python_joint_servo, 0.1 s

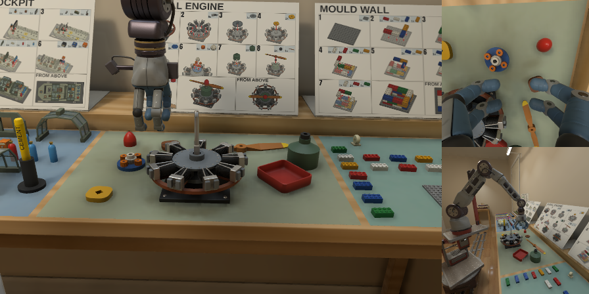R joints -40 37 102 0 40 -12, 720 363 74, 0 1 -100, 62 79 1, 44, tips 18 -30 131, 18 30 130, -18 30 131, -18 -30 131. Torso joints 393. Base. Camera 390 -319 355, 55 74 -40, 81 -59 2
arm.servo_j([-0.699, 0.650, 1.787, 0.004, 0.696, -0.212])
arm.gripper.move(0.044)
arm.move_thumb(0.018, -0.030, 0.131)
arm.move_index(0.018, 0.030, 0.130)
arm.move_middle(-0.018, 0.030, 0.131)
arm.move_ring(-0.018, -0.030, 0.131)
torso.move(0.393)
base.move(0.000, 0.000, 0.000)

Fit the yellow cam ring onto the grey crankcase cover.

arm.servo_j([-0.713, 0.572, 1.923, 0.006, 0.639, -0.356])
arm.move_ring(-0.018, -0.031, 0.131)
